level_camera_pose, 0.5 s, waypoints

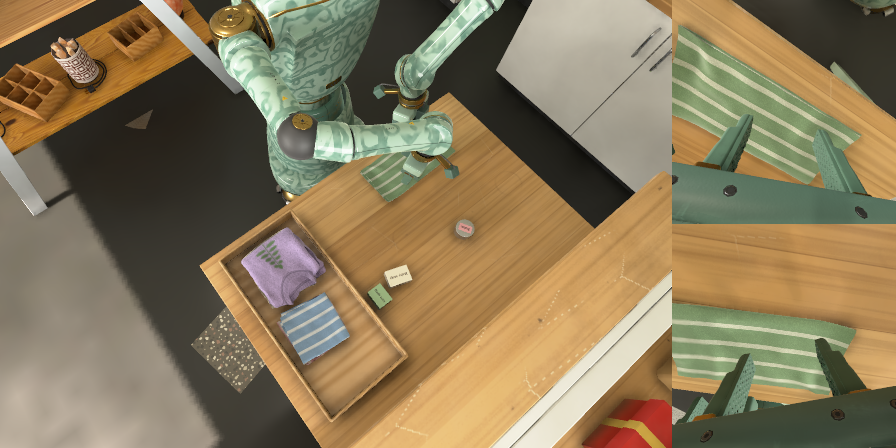R 197 939 498, -4 99 11, -51 7 -85, 64. L 191 945 612, 6 98 -17, 54 11 84, 64. Base. Camera 1011, -1 94 34, 100 1 0
R549735374496599511449507415064 L548736403506598483554511584064 B500500500

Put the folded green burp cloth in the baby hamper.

R556742380489599513427501432064 L545742399511598486573501568064
